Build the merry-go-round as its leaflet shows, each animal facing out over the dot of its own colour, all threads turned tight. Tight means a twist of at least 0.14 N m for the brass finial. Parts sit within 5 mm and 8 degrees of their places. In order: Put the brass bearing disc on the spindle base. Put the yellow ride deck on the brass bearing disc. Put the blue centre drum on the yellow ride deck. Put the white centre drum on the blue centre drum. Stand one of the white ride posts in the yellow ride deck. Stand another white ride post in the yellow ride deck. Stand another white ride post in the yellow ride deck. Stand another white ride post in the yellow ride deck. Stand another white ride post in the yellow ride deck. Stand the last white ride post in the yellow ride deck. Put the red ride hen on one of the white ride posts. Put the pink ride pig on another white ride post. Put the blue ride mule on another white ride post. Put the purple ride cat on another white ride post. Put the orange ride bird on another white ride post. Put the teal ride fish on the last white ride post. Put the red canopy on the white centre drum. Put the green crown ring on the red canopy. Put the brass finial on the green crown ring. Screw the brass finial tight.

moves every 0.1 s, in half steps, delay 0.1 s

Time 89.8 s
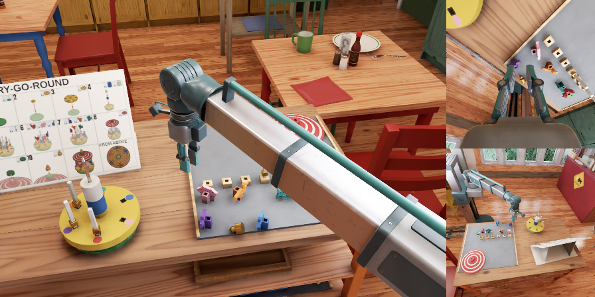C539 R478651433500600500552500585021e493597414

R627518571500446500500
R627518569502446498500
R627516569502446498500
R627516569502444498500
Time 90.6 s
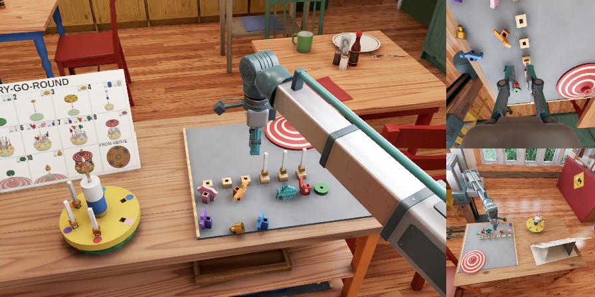C539 R519656455499600500495500600021e529602432

R537526521500484498500
R517522509
hold
hold
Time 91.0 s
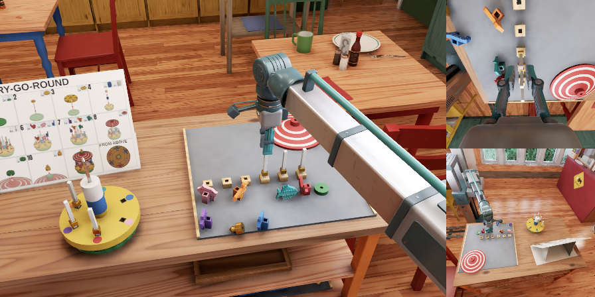C539 R525660458500600500485500599021e537606436

hold
hold
R500512500
R500524502500498500500
R500538502
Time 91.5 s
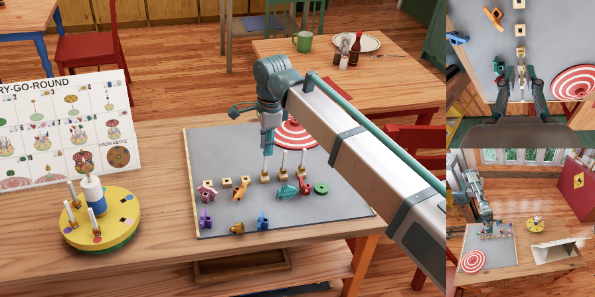C539 R526661458500600500485500599021e537606436

R500544502
R500540500
R500530500
R500518500
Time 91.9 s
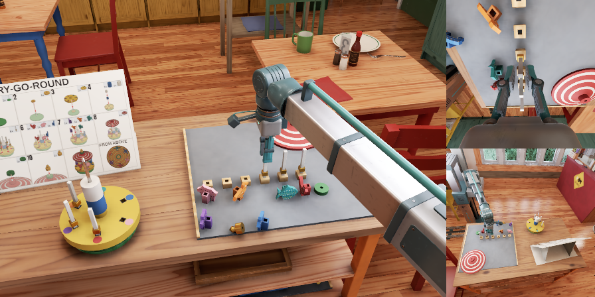C539 R526668459500600500484500599021e537612437

hold
hold
R500500500500500500479
hold
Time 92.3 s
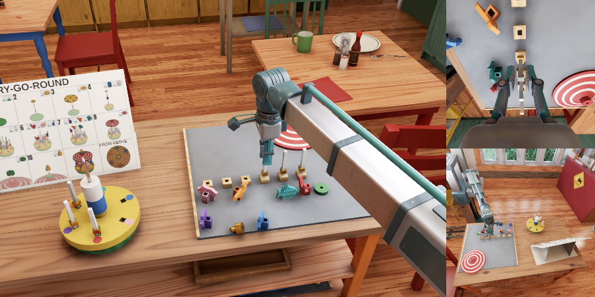C539 R526669459500600500484500599021e537614437

hold
hold
hold
hold
